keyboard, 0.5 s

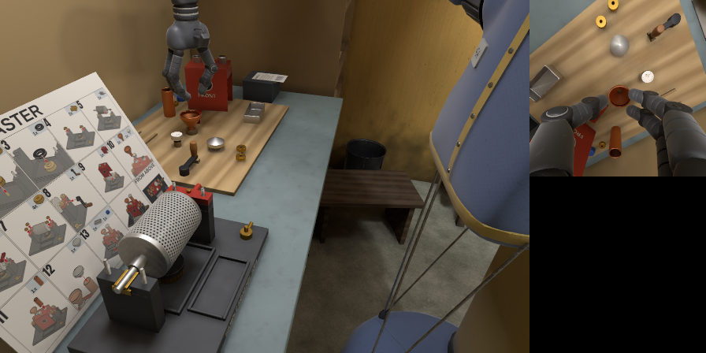R -184 346 952, 1 100 0, -79 0 -61, 31, tips 0 -28 177, 15 26 178, -15 26 178. Camera 1293, 1 55 84, 100 -3 0

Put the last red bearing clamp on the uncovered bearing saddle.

> a14 f34 w95 e27
